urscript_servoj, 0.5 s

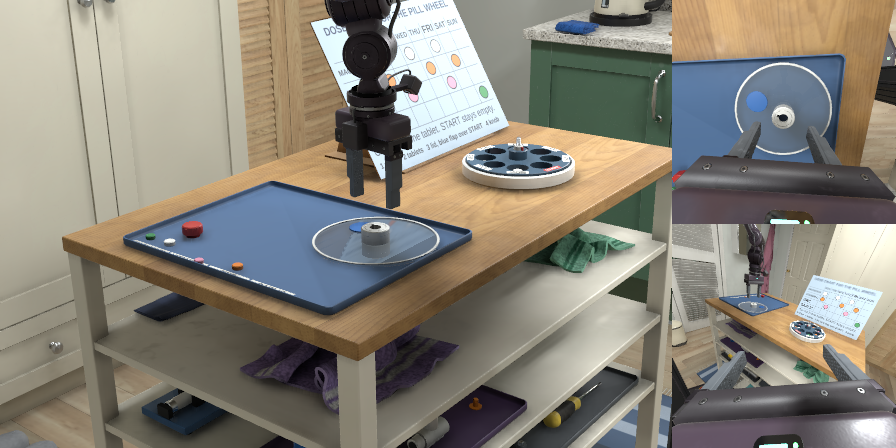R joints -7 48 -6 91 -75 34 164, 356 -198 184, 9 97 -23, 96 -2 28, 110. L joints 36 100 -90 114 -37 -11 -125, 205 445 81, 1 -1 -100, -69 -72 0, 65. Torso joints 895. Base. Camera -1182 375 564, 93 9 -36, 8 -100 -4
servoj([-0.1223, 0.8419, -0.1028, 1.5954, -1.3134, 0.5966, 2.8707]) # right
rq_move(0) # right
servoj([0.6335, 1.7475, -1.5754, 1.9955, -0.6422, -0.1833, -2.1882]) # left
rq_move(104) # left
set_torso([0.895])
set_base([0.000, 0.000, 0.0000])

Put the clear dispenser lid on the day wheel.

servoj([0.5864, 1.6152, -1.6127, 1.8711, -0.5667, -0.2103, -2.1999]) # left
set_base([0.000, 0.000, -0.0001])
